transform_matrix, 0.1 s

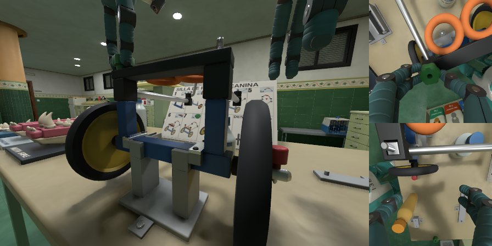R 339 -167 1133, 0 1 -100, 81 -58 0, 102, tips 0 -60 145, 12 59 147, -12 59 147. L 443 62 1153, 1 -1 -100, -89 -45 0, 26, tips 0 22 145, 12 -22 147, -12 -20 146. Base. Head -8 9. Camera 199 -13 1076, 98 -14 -15, -14 -99 0
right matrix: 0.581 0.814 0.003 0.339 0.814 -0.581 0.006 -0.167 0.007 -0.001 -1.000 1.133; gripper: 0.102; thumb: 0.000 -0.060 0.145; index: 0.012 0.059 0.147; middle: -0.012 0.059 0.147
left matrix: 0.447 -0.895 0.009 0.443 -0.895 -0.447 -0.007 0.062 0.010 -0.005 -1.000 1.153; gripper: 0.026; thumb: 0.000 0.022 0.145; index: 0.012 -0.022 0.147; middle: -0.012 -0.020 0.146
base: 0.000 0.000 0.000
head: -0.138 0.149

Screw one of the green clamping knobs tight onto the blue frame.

right matrix: 0.581 0.814 0.002 0.339 0.814 -0.581 0.006 -0.167 0.006 -0.002 -1.000 1.133; index: 0.012 0.060 0.147
left matrix: -0.034 -0.999 -0.004 0.444 -0.999 0.034 -0.007 0.062 0.007 0.004 -1.000 1.153; gripper: 0.012; thumb: 0.000 0.005 0.139; index: 0.012 -0.011 0.143; middle: -0.012 -0.008 0.142
